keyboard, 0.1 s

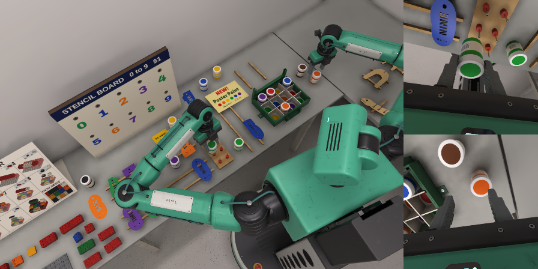R 472 1111 884, 0 100 0, 93 0 38, 55. L -30 1072 485, 16 97 -20, 77 0 64, 41. Base. Camera 1221, -6 89 45, 100 7 0

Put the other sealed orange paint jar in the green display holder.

R> d6 f2 w1 e1 L> d18 f1 w17 x6
